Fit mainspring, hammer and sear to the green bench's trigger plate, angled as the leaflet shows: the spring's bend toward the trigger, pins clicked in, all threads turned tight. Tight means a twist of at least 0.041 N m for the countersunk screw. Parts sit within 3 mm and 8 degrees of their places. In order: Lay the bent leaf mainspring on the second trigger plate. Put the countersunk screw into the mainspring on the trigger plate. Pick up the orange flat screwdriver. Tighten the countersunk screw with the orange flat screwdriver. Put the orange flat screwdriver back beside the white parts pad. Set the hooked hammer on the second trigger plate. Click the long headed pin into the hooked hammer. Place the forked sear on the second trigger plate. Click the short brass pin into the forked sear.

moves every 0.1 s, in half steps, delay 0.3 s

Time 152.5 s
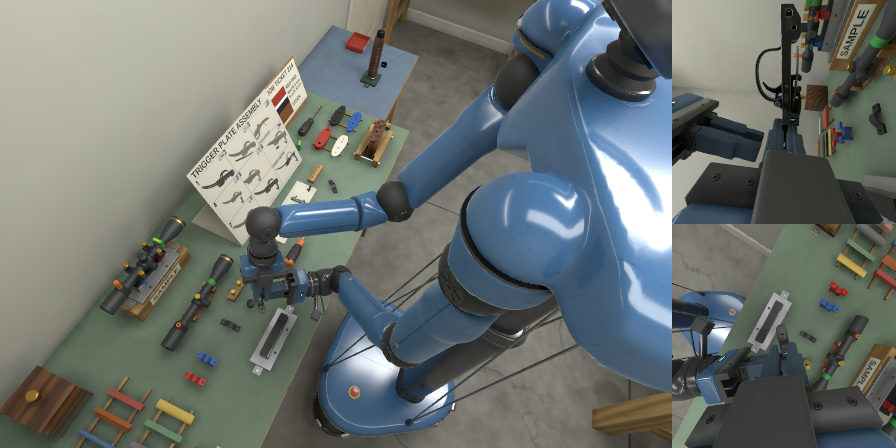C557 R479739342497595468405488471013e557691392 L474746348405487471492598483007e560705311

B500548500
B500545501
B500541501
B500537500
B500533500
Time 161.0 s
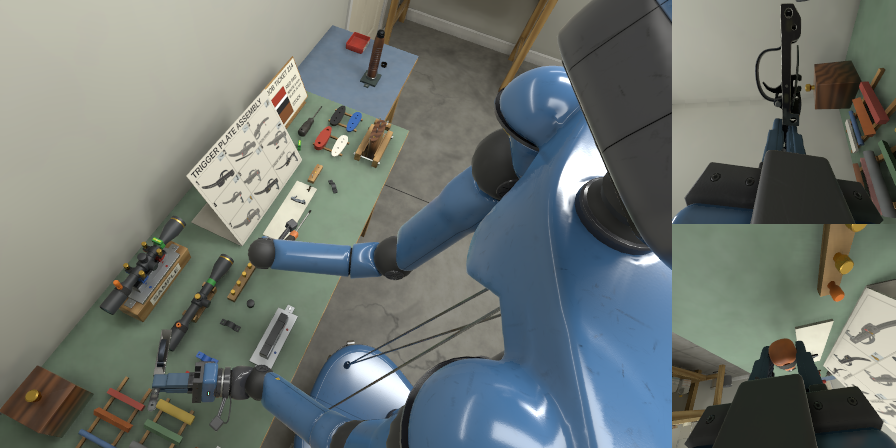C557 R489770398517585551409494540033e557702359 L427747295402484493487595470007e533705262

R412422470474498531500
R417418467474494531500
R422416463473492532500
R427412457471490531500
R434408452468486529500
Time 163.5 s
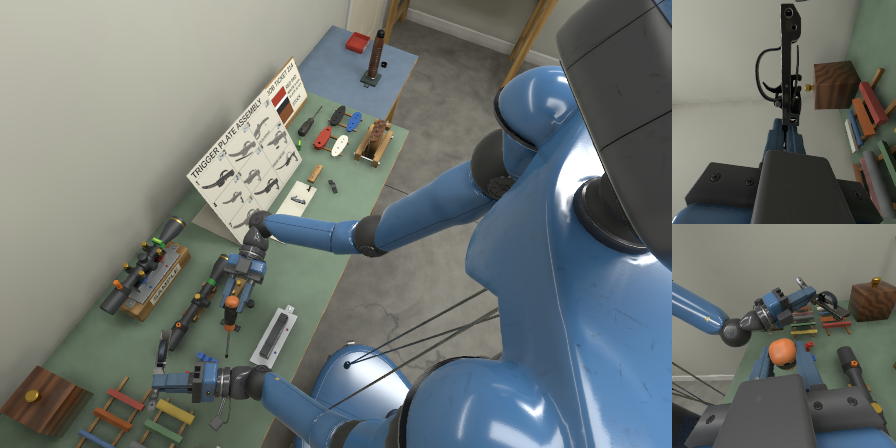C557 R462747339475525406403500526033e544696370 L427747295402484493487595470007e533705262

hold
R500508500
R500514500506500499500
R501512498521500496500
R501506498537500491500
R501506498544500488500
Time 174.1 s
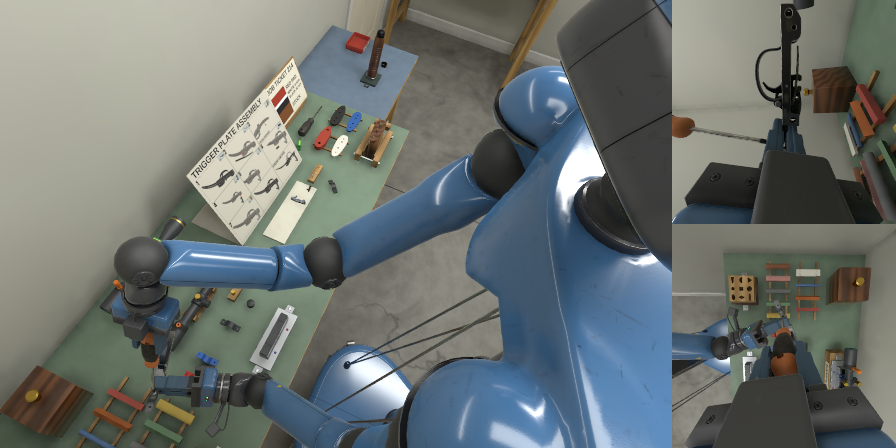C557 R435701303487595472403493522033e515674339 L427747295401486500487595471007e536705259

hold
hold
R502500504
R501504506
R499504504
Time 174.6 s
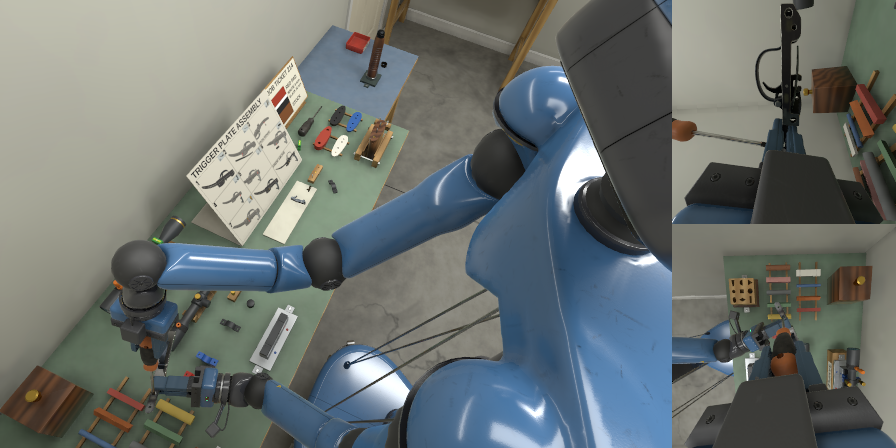C557 R435701302488595473403495524033e514673338 L427747295401486500487595471007e537705259

R502502501
R502502504
R501502506
R501500506
hold
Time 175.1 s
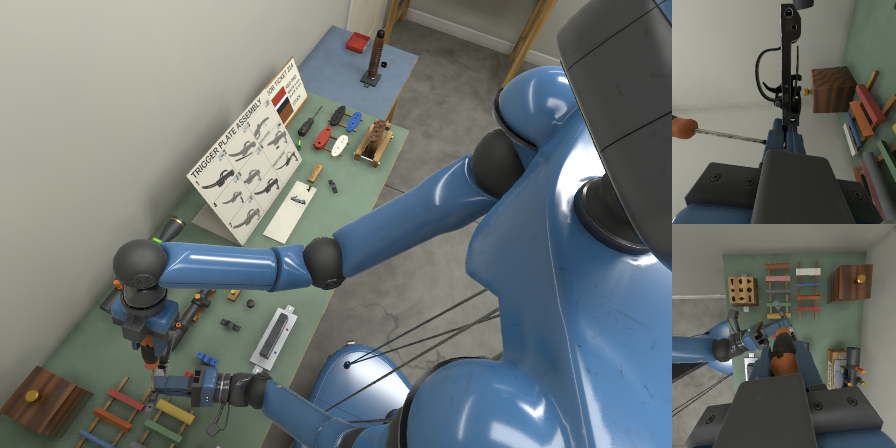C557 R435702303488595473403495524033e515674339 L427747295401486500487595471007e537705259

R501498498
R500498493
R500498490
hold
R501500498
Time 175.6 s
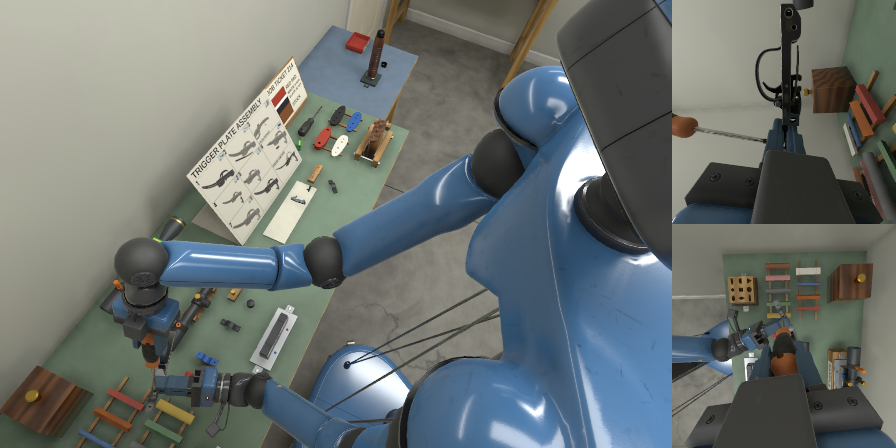C557 R435702304488595472403495524033e515674339 L427747295401486500487595471007e537705259

R502502504
hold
hold
hold
hold
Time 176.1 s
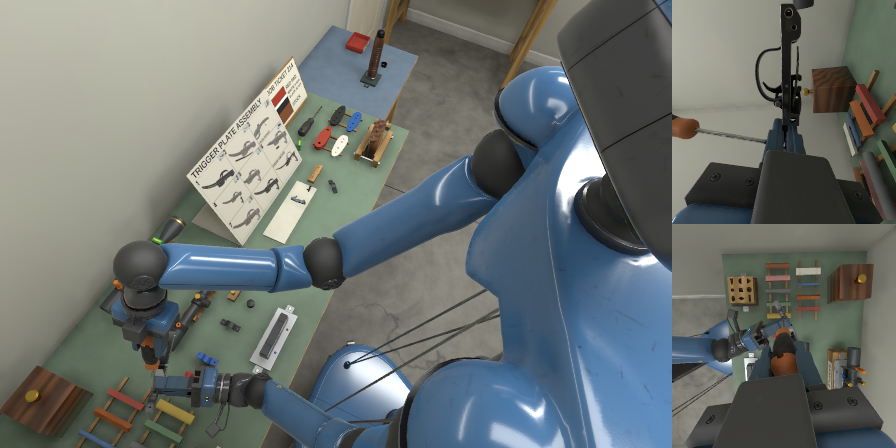C557 R435703303488595473403494524033e515674339 L427747295401486500487595471007e537705259

R501500498496526492500 L500498500502498501500
R500500500493554482500 L500498500502496501500
R500498500489576474500 L500498500500494503500
R499498502486592469500 L498496499500492503500
R499500502486598466500 L497496500502492504500
R502500501486598466500 L500498500502492504500
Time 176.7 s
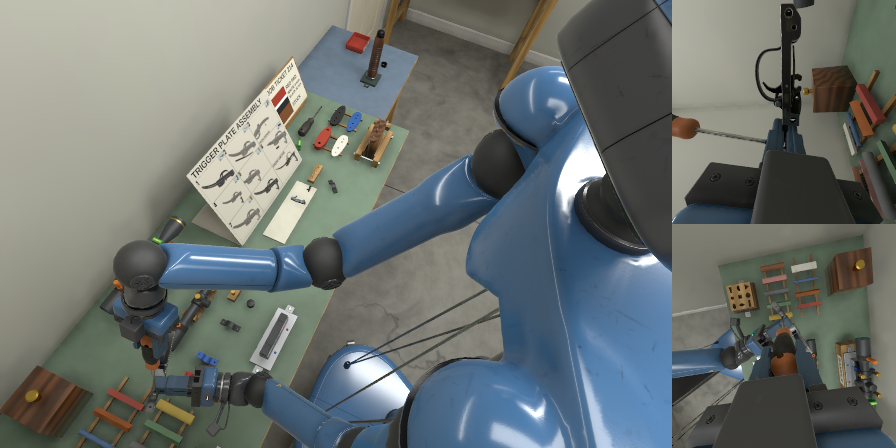C557 R435703303489595473410502543033e514673339 L427747295401486498487595471007e536705260

R502500501487600467500 L500498500500492503500
R500500500486600466500 L500496500500492503500
R502498501486600466500 L500496500502494504500
R502498501486594469500 L500496500502494504500
R501500498490572477500 L500498500502494501500
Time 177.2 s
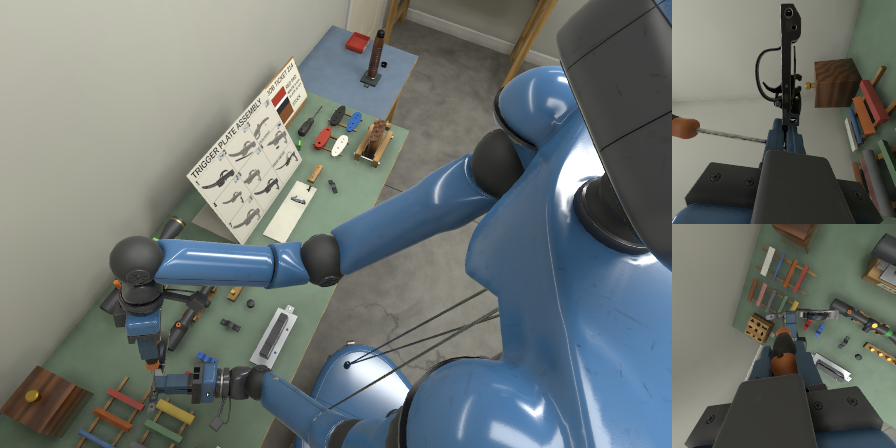C557 R435703304491595470484529594033e514673340 L426747294402484490487595471007e532704263

R501500498494546485500 L500498500502496501500
R501500498494534488500
R502500501493532490500 L501498498502498501500
R503500500494534491500
R503500500494538488500 L500498500499496502500
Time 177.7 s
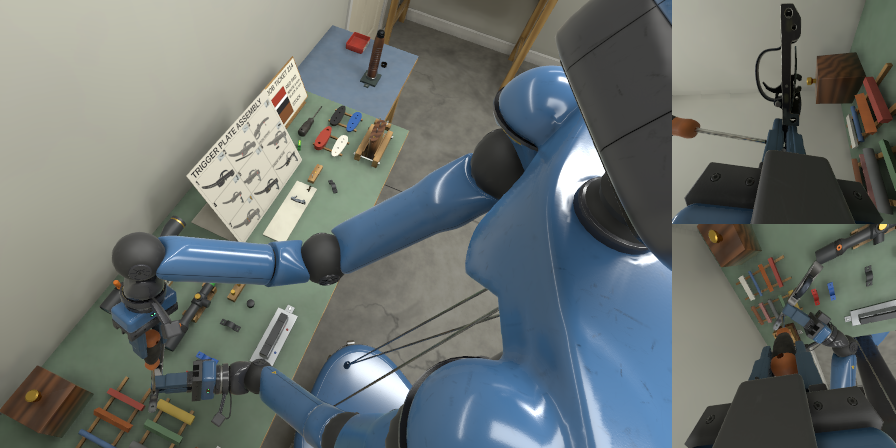C557 R435703304491594467559532574033e514673341 L426747294403482485487595471007e529704266

R500498500490560480500 L500496500500494503500
R502500501487586470500 L499496502502494504500
R503500500487598467500 L499498502502494504500
R503500500486596469500 L500498500500492503500
R503500500488572476500 L501496498
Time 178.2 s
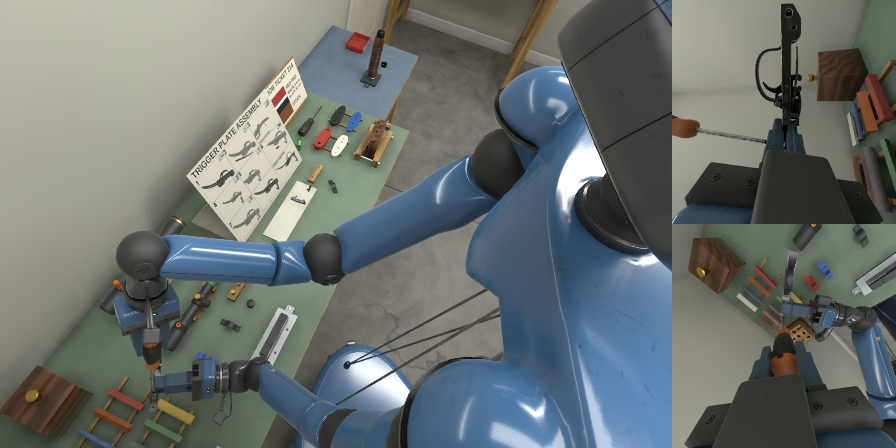C557 R435703304490593465588525541033e515674341 L426747294404481481487595471007e528703267

R501498498494546485500 L500496500502496501500
R501500498496534489500
R501500498496532489500 L501498498500498503500
R501500498494532488500 L501498498500498503500
R501498498494538488500 L500496500500496503500
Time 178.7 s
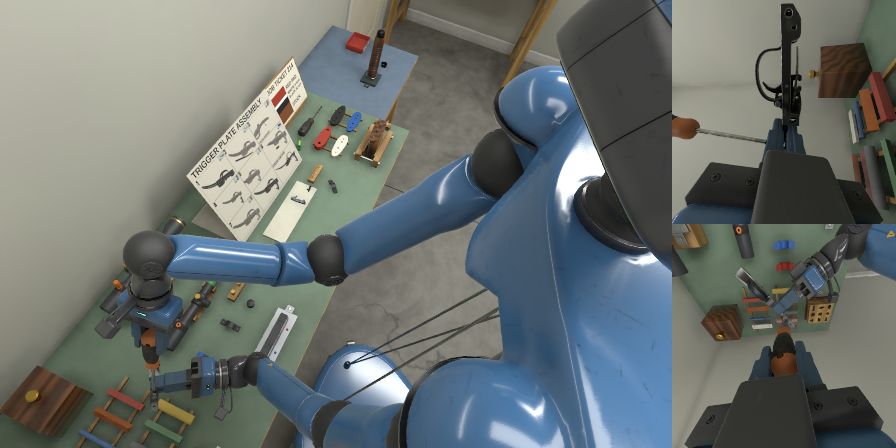C557 R435703304486593465595502468033e516676342 L426747294405480476487595471007e524703271

R503498500492562481500 L500496500500494503500
R503500500489580474500 L500498500502494501500
R501500498492554481500
hold
hold
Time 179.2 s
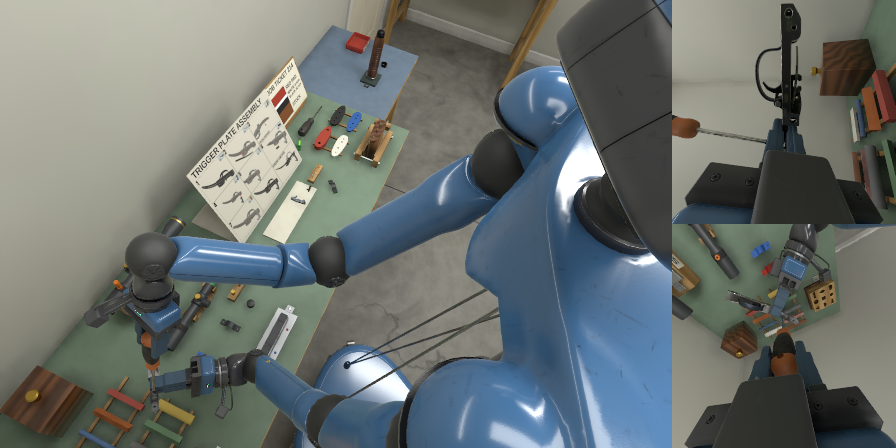C557 R435703304485593466573487433033e517677341 L425746294406478473486595471007e522702273

R501500498500500500500
hold
R502498501
R502490504500494503500
R504486505501488506500
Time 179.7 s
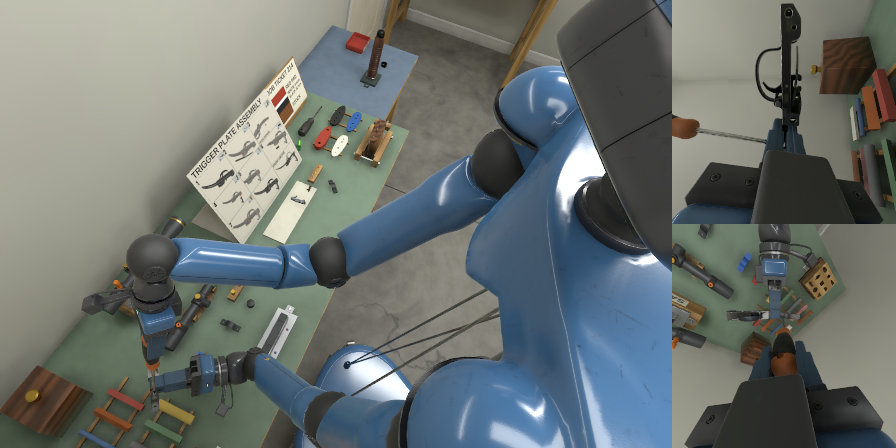C557 R435703304484593466554480418033e517677341 L425747294407478471487595471007e521701274

R502490504501484506500 L500498500500504500500
R499498502502476507500 L502498501498506499500
R498500499508444519500 L503498500498508499500
R498500499511410531500 L503498500500508497500
R500500500513396535500 L503500500500508497500
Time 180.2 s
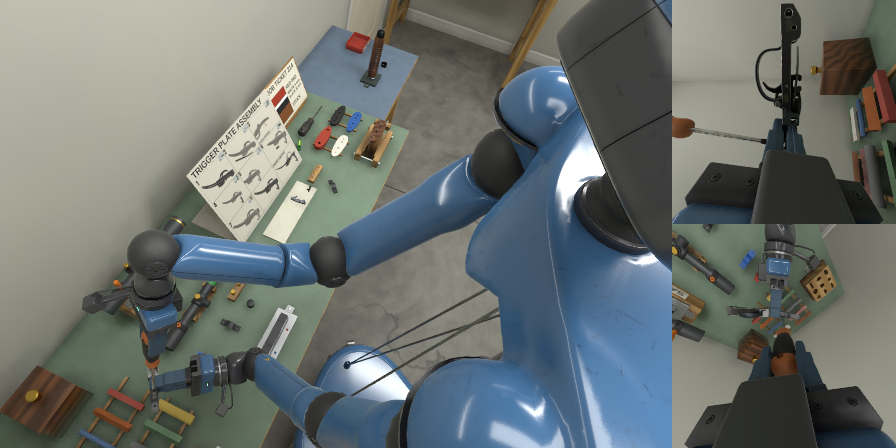C557 R436702304484593466560482422033e517677342 L425746294406478473487595471007e522702273

R502498501515392537500 L504500501500508500500
R502498501515392537500 L503498502500508500500
R502500501515392537500 L502498501500508497500
R500500500515392537500 L503498500500508497500
R498498499515392537500 L503498500498508499500
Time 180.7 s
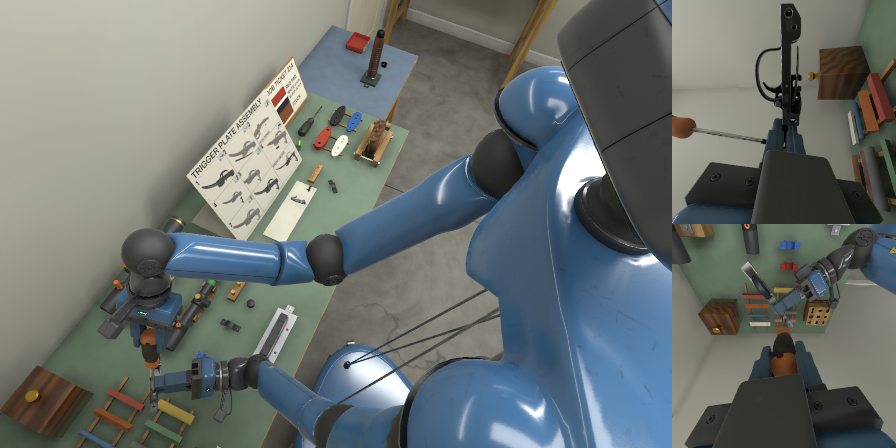C557 R435702304487593464599510491033e516676342 L426747294404480480486595471007e526703269

R498496499515392537500 L503500500498508499500
R501498498515392537500 L502498501500508497500
R501498498513392535500 L502498501500506497500
R501498498513392535500 L504498501500508497500
R498496499514392538500 L504498501501508498500
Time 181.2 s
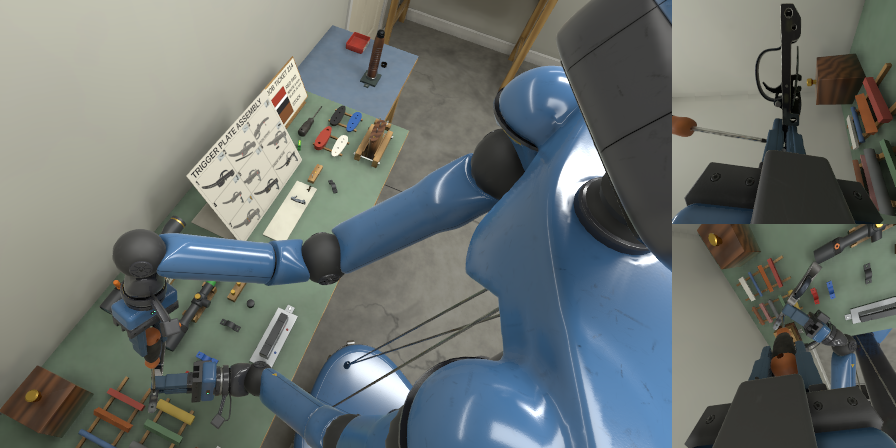C557 R435702304491594467549533580033e514673341 L426747294402482488486595471007e531704264

R500496497514390538500 L503500500500508500500
R502498497515390537500 L502498501498508499500
R501498498515392537500 L502498501500508497500
R503498500515392537500 L503498500500508497500
R506498499515392537500 L503498500500506497500
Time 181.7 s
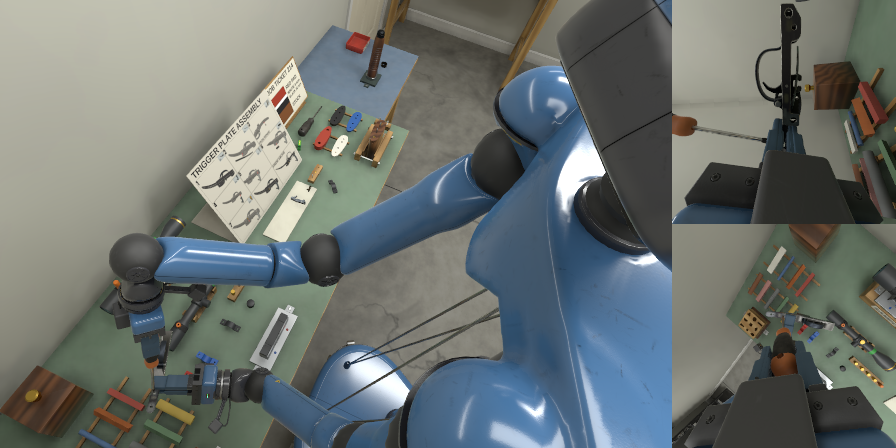C557 R434702304490595470445520581033e513672340 L427747295401485495487595471007e534705261

R506500499515392537500 L503498500500506497500
R506500499514392538500 L503500500500508497500
R506500499514392538500 L503500500500508500500
R504498501515392537500 L502498501500508500500
R506500502515392537500 L503498502500508497500
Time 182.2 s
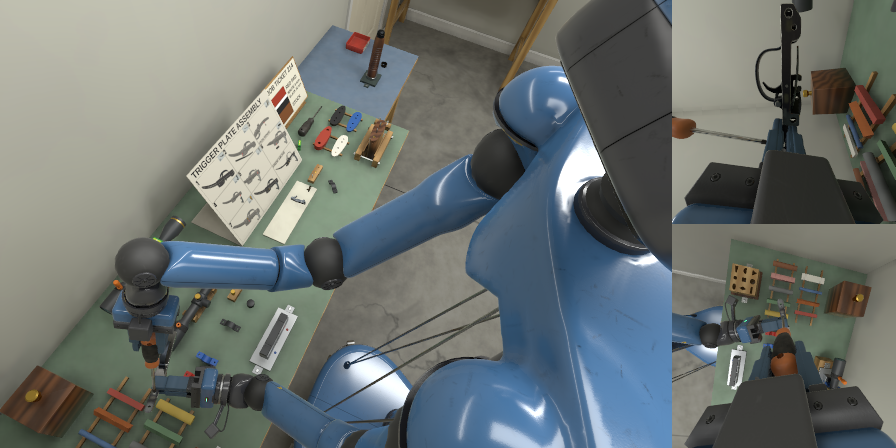C557 R435702304486595473402484492033e515674339 L427747295401488502488595471007e538705258

R505500504515392537500 L503498500500508497500
R505502506515392537500 L503498500500508497500
R505500506513400533500 L503498500500506497500
R502500504507438520500
R502500501502478507500 L502500501500502500500
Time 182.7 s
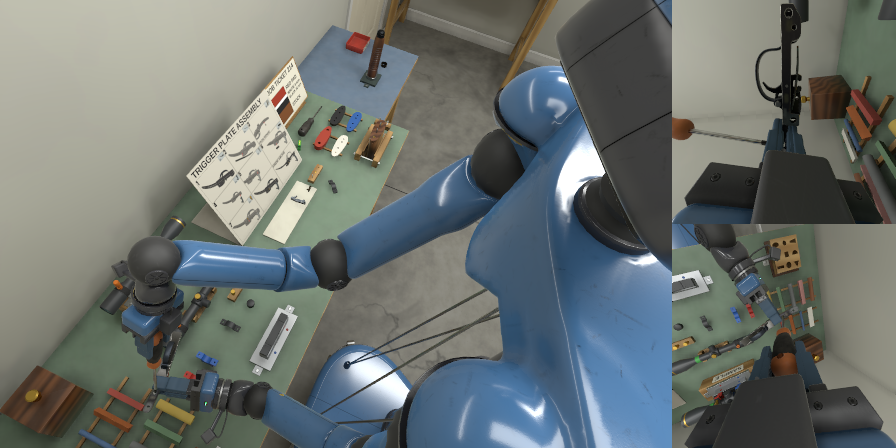C557 R436702304483594470467466412033e518678340 L427747295401490510487595471007e541705256

hold
hold
hold
R498498496
R494500495
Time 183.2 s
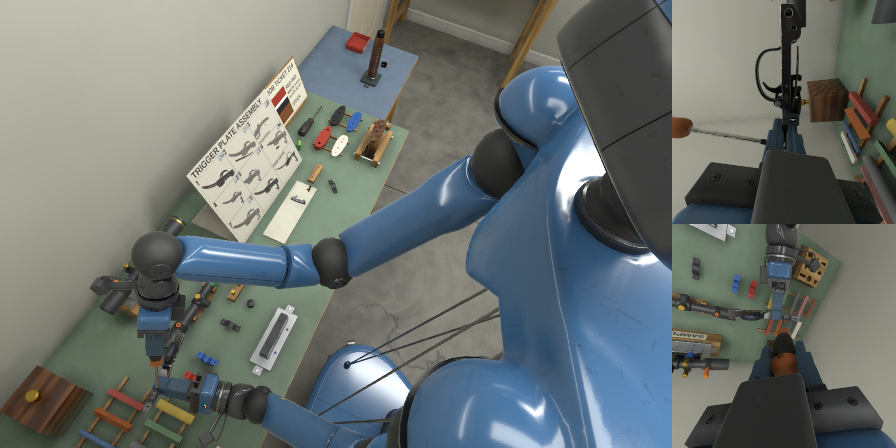C557 R437702305484593467518470406033e518678341 L428747295401492514488595471007e542705256

R495502496
hold
R498500499
R497498498
R494496498
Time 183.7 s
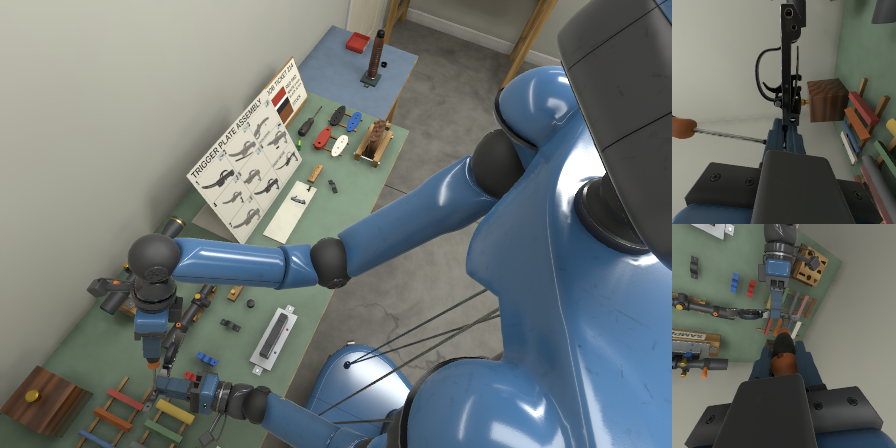C557 R436703304484593467518470406033e518678341 L428747295401492514488595471007e542705256

R497498498500500503500
R503500500
R509502502
hold
R506500502
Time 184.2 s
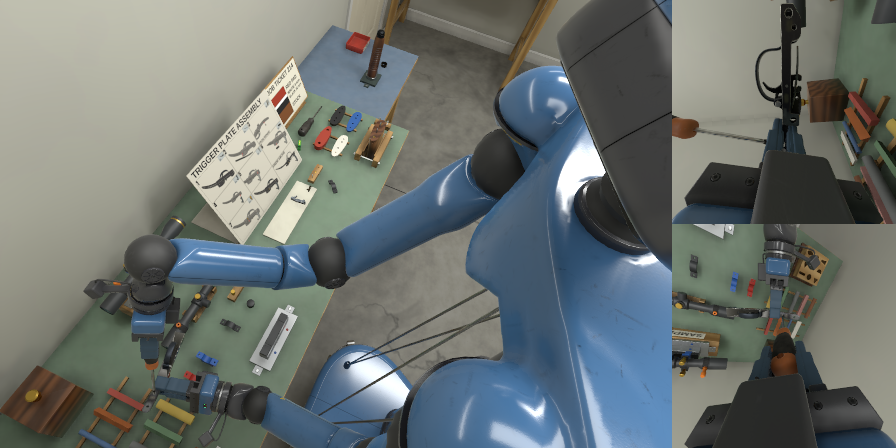C557 R435703304484593468518471406033e517677341 L428747295401492514488595471007e542705256

R503500500
R498500496
hold
hold
hold
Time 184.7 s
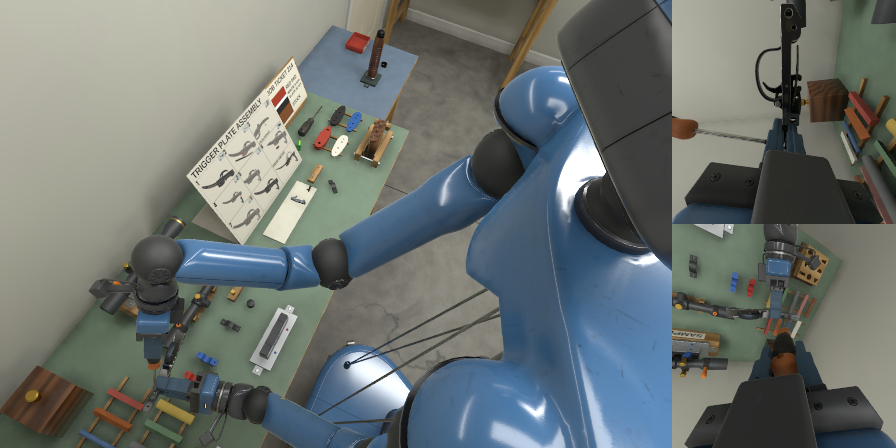C557 R436703304483593468518471406033e519678341 L428747295401492514488595471007e542705256

hold
R502500501496524492500 L500496500502498501500
R500500500492554481500 L500496500502496501500
R501500498489576474500 L500496500502494504500
R500500497487590470500 L498496499502492504500
R498500499487596467500 L498496499500492503500
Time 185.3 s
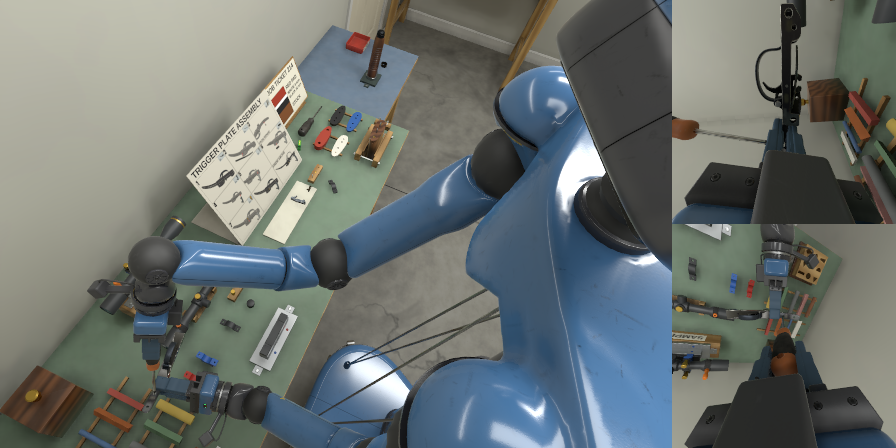C557 R436703303483593468510469405033e518678341 L428747295401491513488595471007e542705256

R500500500487598467500 L499496502500494503500
R501500498487600467500 L499496502502492504500
R501500498487598467500 L500496500502492504500
R500500500486598466500 L500496500502494504500
R500500500486598466500 L498496499500492503500
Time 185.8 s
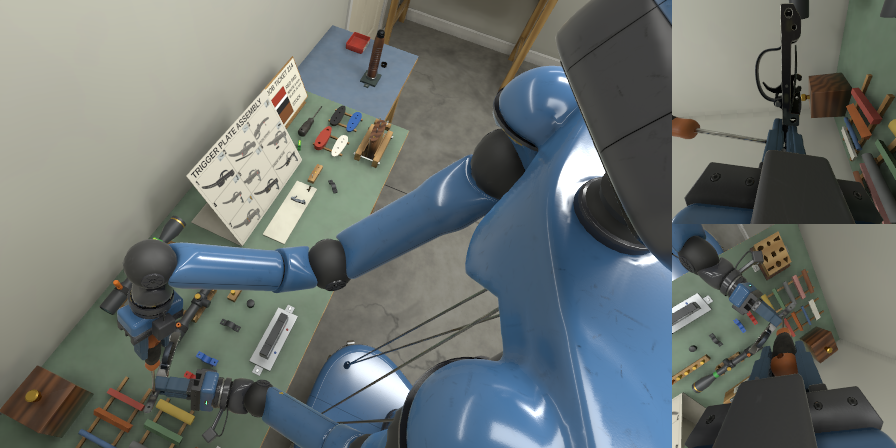C557 R435703303484594471429468437033e517676339 L427747295401489507488595471007e540705257

R500500500487598465500 L498498499500492503500
R500500500487598465500 L499498502502494504500
R500500500487598465500 L499496502502494504500
R500500500486598466500 L498496499500492503500
R503500500486598466500 L498496499500492503500
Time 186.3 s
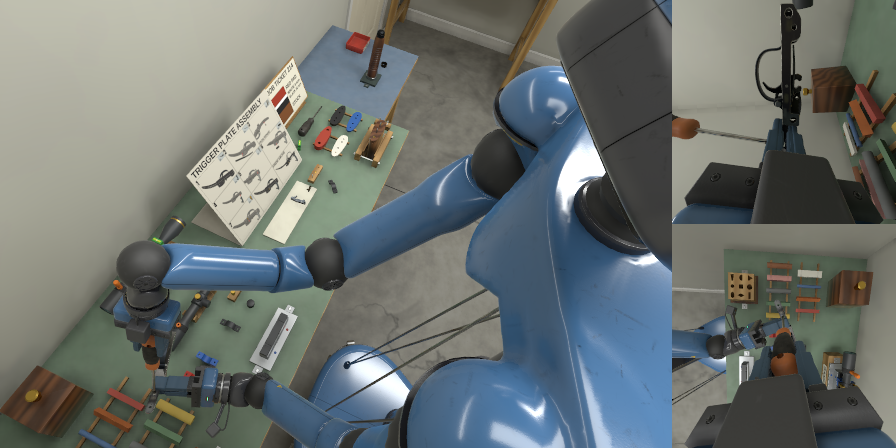C557 R435703303487595473404495527033e515674339 L427747295401487499487595471007e536705259

R502500501486598466500 L499496502502494504500
R502500501486598466500 L499496502502494504500
R500500500486598466500 L498496499500492503500
R501502498486598466500 L498498499500492503500
R502500501486598466500 L499496502502492504500
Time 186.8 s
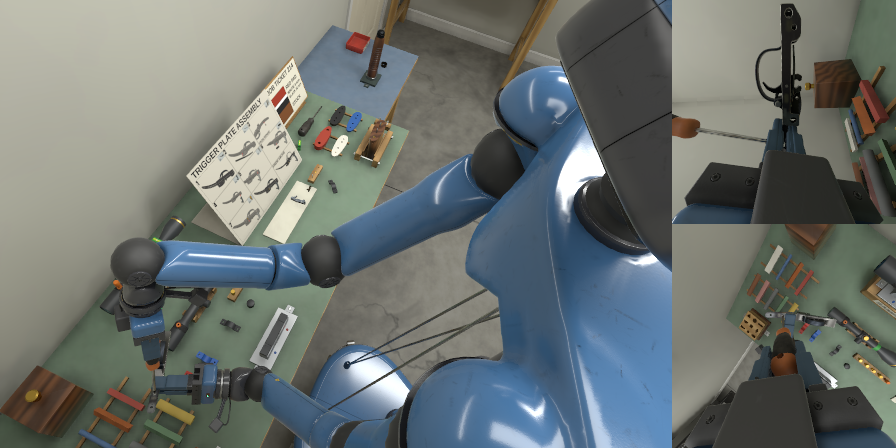C557 R435703303491595471469525592033e514673339 L426747294402484492487595471007e533705262

R503500500486598466500 L500496500502492504500
R503500500486598466500 L500496500500494503500
R503502500484598468500 L500498500500494503500
R503502500484598468500 L500496500500492503500
R503500500486598466500 L499496502502492504500
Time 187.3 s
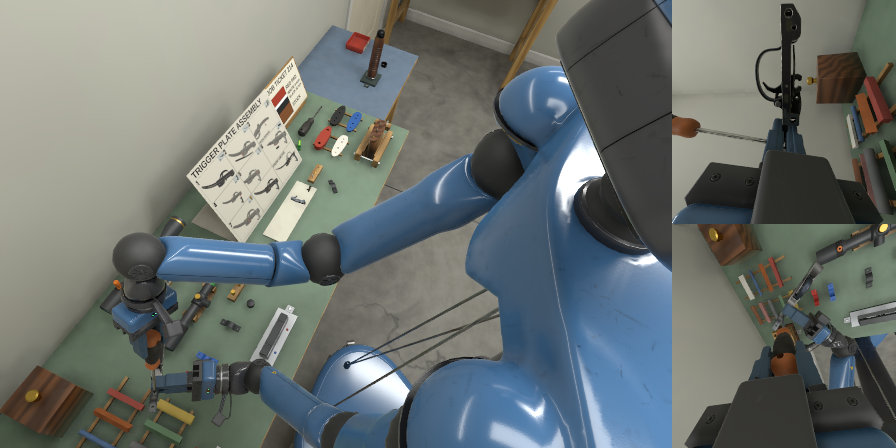C557 R435703304491594467563531571033e514674341 L426747294403481484487595471007e529704266

R503500500486598466500 L499496502502494504500
R504500498486598466500 L498496499500494503500
R504500498486598466500 L498496499500492503500
R502500497486598466500 L500496500500492503500
R502500497486592469500 L500496500500494503500
